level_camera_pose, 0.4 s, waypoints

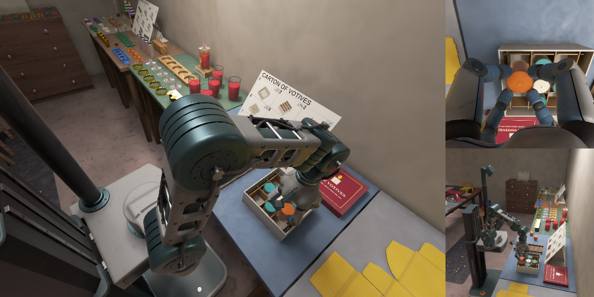R 223 561 282, -1 100 0, 11 0 99, 40, tips 0 -29 157, 30 0 156, 0 29 157, -29 0 157. Base. Camera 694, 3 73 68, 100 -4 0
R556640321499600500511500599040t500500500i500500500m500500500r500500500 B500500500

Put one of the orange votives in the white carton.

R556649321500600500511500599025t500510496i484500493m500483493r516500493
